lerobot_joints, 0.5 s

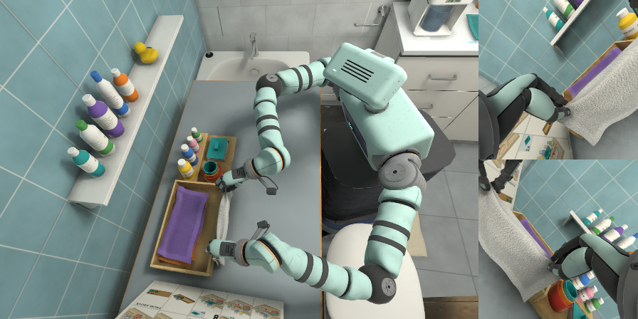R joints 126 20 -77 76 77 -107 122, 660 120 938, 40 -3 -92, 91 -7 40, 4, tips 15 31 103, 18 48 105, 4 48 105. L joints 78 73 -29 90 87 -64 33, 725 299 940, 38 -12 -92, -87 28 -40, 3, tips 13 -24 104, 18 -40 105, 5 -40 106. Torso joints 78. Base. Camera 599 461 1693, -1 -50 -86, -97 21 -11
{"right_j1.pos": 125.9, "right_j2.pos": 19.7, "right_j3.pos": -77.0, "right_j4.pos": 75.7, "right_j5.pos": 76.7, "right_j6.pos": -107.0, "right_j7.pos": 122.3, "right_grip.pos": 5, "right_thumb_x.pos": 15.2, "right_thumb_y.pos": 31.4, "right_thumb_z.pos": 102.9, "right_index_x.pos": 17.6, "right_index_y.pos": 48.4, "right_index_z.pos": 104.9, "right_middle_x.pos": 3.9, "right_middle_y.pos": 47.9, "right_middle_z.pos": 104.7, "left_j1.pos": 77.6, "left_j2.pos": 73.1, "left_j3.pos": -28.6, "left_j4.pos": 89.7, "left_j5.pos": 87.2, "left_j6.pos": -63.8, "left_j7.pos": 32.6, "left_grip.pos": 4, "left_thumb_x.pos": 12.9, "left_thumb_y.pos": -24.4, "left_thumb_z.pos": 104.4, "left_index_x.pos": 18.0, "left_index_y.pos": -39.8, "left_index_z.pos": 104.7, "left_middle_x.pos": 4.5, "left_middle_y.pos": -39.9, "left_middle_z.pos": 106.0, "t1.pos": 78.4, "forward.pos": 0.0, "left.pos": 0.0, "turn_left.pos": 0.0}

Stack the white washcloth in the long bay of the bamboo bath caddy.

{"right_j1.pos": 123.9, "right_j2.pos": 21.0, "right_j3.pos": -78.3, "right_j4.pos": 74.2, "right_j5.pos": 68.2, "right_j6.pos": -100.3, "right_j7.pos": 118.5, "right_grip.pos": 0, "right_thumb_x.pos": 13.9, "right_thumb_y.pos": 40.8, "right_thumb_z.pos": 100.0, "right_index_x.pos": 17.2, "right_index_y.pos": 40.2, "right_index_z.pos": 101.5, "right_middle_x.pos": 4.1, "right_middle_y.pos": 44.2, "right_middle_z.pos": 103.1, "left_j1.pos": 78.3, "left_j2.pos": 67.9, "left_j3.pos": -28.8, "left_j4.pos": 85.1, "left_j5.pos": 80.4, "left_j6.pos": -58.3, "left_j7.pos": 30.1, "left_grip.pos": 0, "left_thumb_x.pos": 14.3, "left_thumb_y.pos": -40.8, "left_thumb_z.pos": 99.4, "left_index_x.pos": 16.1, "left_index_y.pos": -29.6, "left_index_z.pos": 100.1, "left_middle_x.pos": 4.0, "left_middle_y.pos": -33.8, "left_middle_z.pos": 102.0, "t1.pos": 78.4, "forward.pos": 0.1, "left.pos": 0.1, "turn_left.pos": 0.0}
